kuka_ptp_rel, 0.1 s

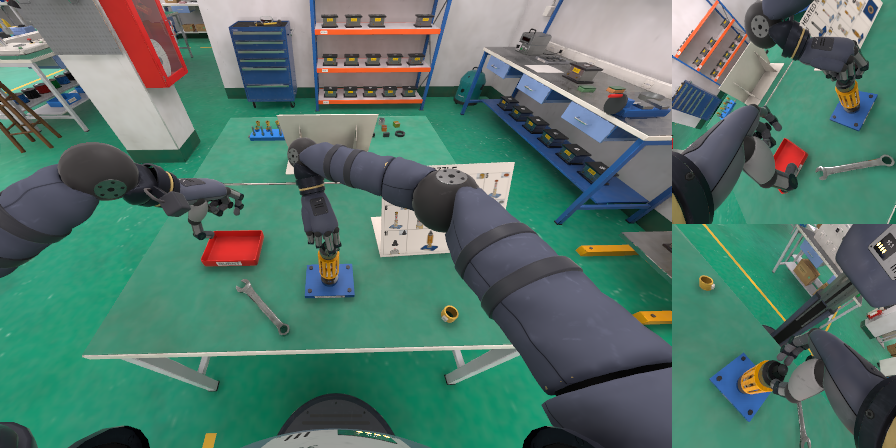R joints 85 -7 -97 46 112 -113 -143, 497 20 205, -1 -1 -100, -94 -34 1, 30, tips 15 24 124, 24 69 125, 7 69 125, -10 41 65, -21 40 59. L joints 55 68 -44 127 73 -74 23, 466 239 309, 0 0 -100, -87 49 0, 38, tips 15 -10 114, 15 -83 115, 7 -44 74, -10 -40 66, -21 -39 60. Torso joints 774. Base. Head 0 48. Camera 129 0 684, 67 0 -74, 0 -100 0

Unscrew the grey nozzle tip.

R: PTP_REL {A1 -0.29, A2 3.52, A3 1.01, A4 3.14, A5 3.20, A6 4.92, A7 10.16}
R: GRIP(30.0)
L: PTP_REL {A1 0.05, A2 -0.15, A3 -0.07, A4 0.05, A5 -0.15, A6 -0.12, A7 0.14}
L: GRIP(38.4)
